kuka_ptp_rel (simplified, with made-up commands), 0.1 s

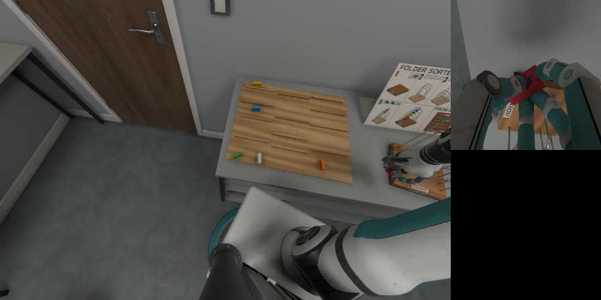R joints 26 18 118 -8 35 8, 498 -233 118, 11 -14 -98, 88 -45 16, 10, tips 0 -13 146, 29 -9 150, 7 11 149, -7 11 149, -27 -8 150. Torso joints 641. Base. Camera -5 216 765, 37 21 -90, 49 -87 0

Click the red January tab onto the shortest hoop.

PTP_REL {A1 2.33, A2 1.26, A3 -3.09, A4 2.59, A5 2.13, A6 -8.68}
GRIP(0.0)
